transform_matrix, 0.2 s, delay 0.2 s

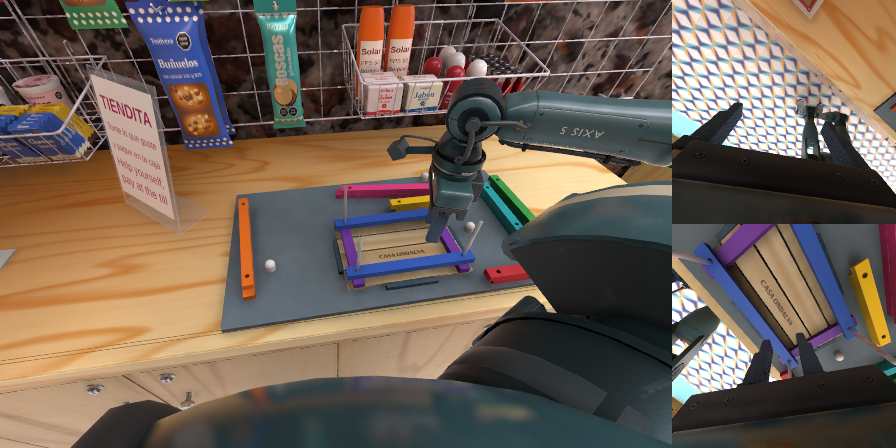R 295 -381 108, 1 0 -100, 71 -70 1, 34. L 420 419 337, 0 0 -100, 0 -100 0, 110. Base. Head -34 46. Camera 97 -45 474, 58 -39 -71, -56 -83 0
right matrix: 0.705 0.709 0.011 0.295 0.709 -0.705 0.000 -0.381 0.007 0.008 -1.000 0.108; gripper: 0.034
left matrix: 1.000 0.000 0.000 0.420 0.000 -1.000 0.000 0.419 0.000 0.000 -1.000 0.337; gripper: 0.110
base: 0.000 0.000 0.000
head: -0.589 0.796

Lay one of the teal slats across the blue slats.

right matrix: 0.983 0.185 0.012 0.295 0.185 -0.983 -0.003 -0.499 0.012 0.005 -1.000 0.116
